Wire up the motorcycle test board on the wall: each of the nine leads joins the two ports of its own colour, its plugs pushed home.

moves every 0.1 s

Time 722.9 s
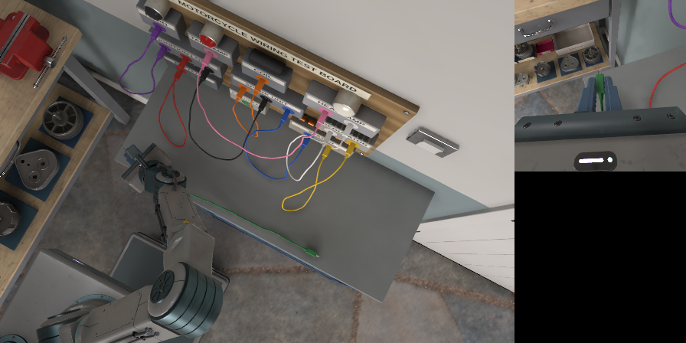C581 R421811314446567551569500573011e473706233

R526490492501520500500
R532503491501520501500
R534510492500519501500
R533512497500519500500e542566453
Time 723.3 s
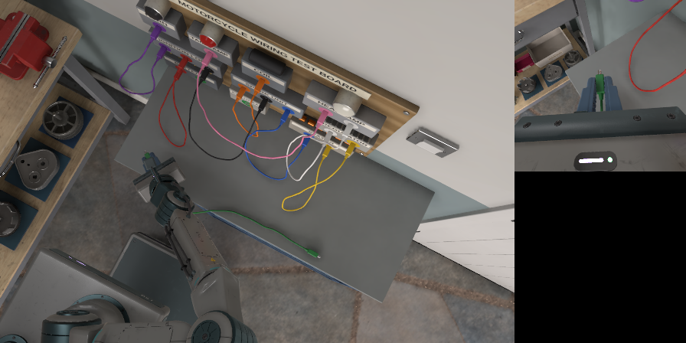C581 R435812311462567564586500550011e487718213

R532512504500520499500
R530510514500520500500
R527508523500520500500
R521505530500520499500
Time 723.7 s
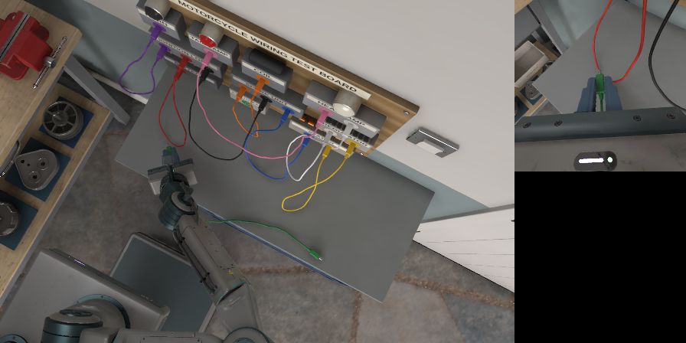C581 R447816317482567572597500523011e499744203

R516503533500520499500
R513502534500520499500
R512501535500520499500e500522540
R511500536500520499500
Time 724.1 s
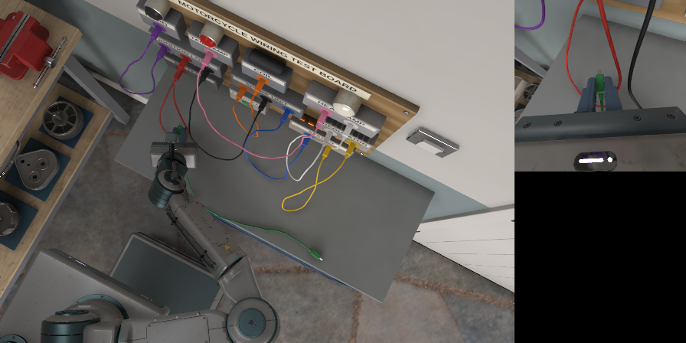C581 R452816330501567574600500498011e501758216

R511500535500520499500
R511500535500520500500
R511497534500520500500
R511488531500519499500
